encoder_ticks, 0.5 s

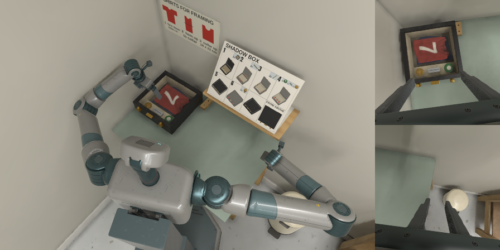R joints 94 93 -123 137 -133 67 -100, 392 -497 160, 31 -15 -94, -42 -91 1, 42. L joints 67 42 -51 107 73 -106 29, 635 243 322, 20 -9 -98, -44 -90 0, 128. Torso joints 825. Base. Camera -207 -286 1565, 46 19 -87, 23 -97 -9
3122,3111,654,3606,540,2807,906,42,2816,2523,1466,3266,2875,846,2375,128,825,0,0,2048

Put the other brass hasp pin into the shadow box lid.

done
